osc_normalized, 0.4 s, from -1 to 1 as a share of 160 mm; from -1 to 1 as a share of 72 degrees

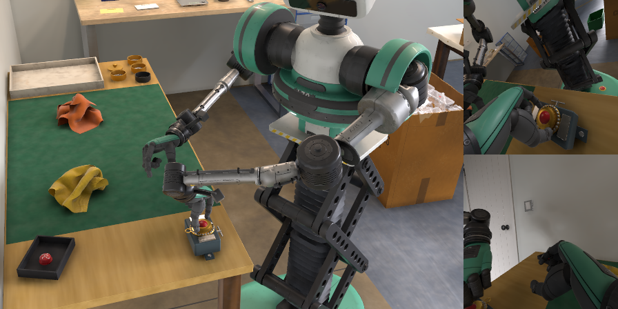R 384 -262 136, 59 57 -57, 80 -36 48, 21, tips 15 22 124, 15 73 126, 6 43 74, -10 40 66, -22 39 60. L 384 -98 68, -1 -1 -100, 95 31 -1, 28, tips 16 -18 124, 15 -78 125, 6 -45 63, -10 -42 56, -22 -42 51. Base. Camera 1186 706 983, -64 -56 -53, -67 74 2

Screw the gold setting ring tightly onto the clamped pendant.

[0.000, 0.000, 0.000, 0.000, 0.000, 0.000, 0.56, 0.000, 0.000, 0.000, 0.000, 0.000, 0.000, 0.000, 0.000, 0.000, 0.000, 0.000, 0.000, 0.000, 0.000, 0.000, 0.001, 0.002, 0.023, 0.010, 0.010, 0.610, 0.21, -0.001, 0.041, 0.000, 0.000, -0.037, 0.001, 0.000, 0.006, 0.038, 0.001, 0.015, 0.030, 0.001, 0.010, 0.020, 0.000, 0.000, 0.000]
